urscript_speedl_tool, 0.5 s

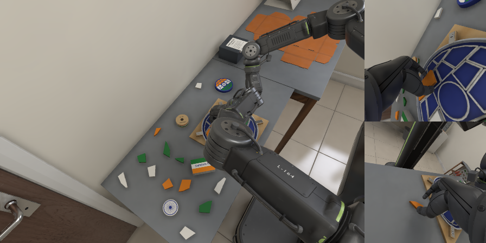R 248 718 585, 0 100 0, 10 0 -99, 13, tips 13 21 104, 13 57 105, 5 37 62, -8 34 56, -17 33 50. L 75 723 462, -17 95 -25, 83 0 -56, 17, tips 13 -19 105, 13 -60 105, 6 -37 59, -8 -34 53, -17 -33 48. Base. Camera 757, -8 83 55, 100 9 0

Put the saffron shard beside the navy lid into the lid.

speedl(in_tool([0.000, 0.000, 0.037, 0.00, 0.00, -0.02]), a=5) # right
rq_move(237) # right
set_thumb([0.000, 0.010, 0.000]) # right
set_index([0.000, -0.008, 0.001]) # right
set_middle([0.000, 0.000, 0.000]) # right
set_ring([0.000, 0.000, 0.000]) # right
set_little([0.000, 0.000, 0.000]) # right
speedl(in_tool([0.002, -0.002, 0.014, 0.00, 0.00, 0.00]), a=5) # left
rq_move(201) # left
set_thumb([-0.001, 0.009, 0.003]) # left
set_index([-0.001, -0.009, 0.001]) # left
set_middle([0.000, 0.000, 0.003]) # left
set_ring([0.000, 0.000, 0.000]) # left
set_little([0.000, 0.000, 0.000]) # left
set_base([0.000, 0.000, 0.000])
